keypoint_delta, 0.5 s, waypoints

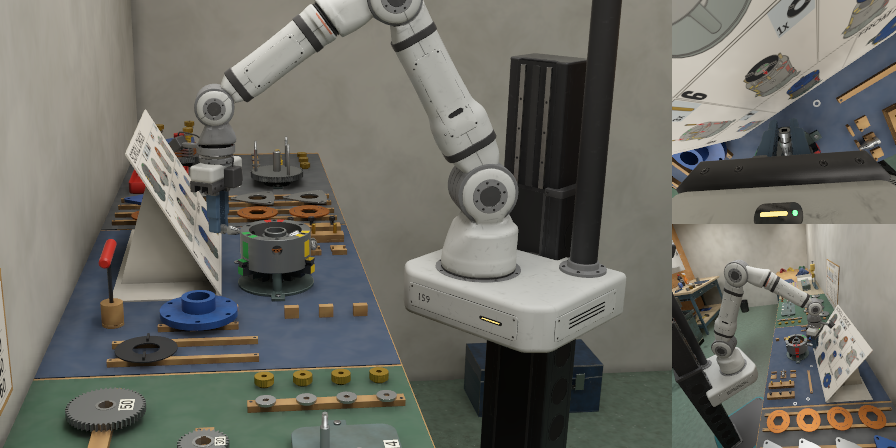R -215 513 1664, 0 100 0, 40 0 91, 17. Base. Camera 611, 0 29 96, 100 -1 0

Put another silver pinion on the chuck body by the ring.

R524505489508499515494499485 B500500500
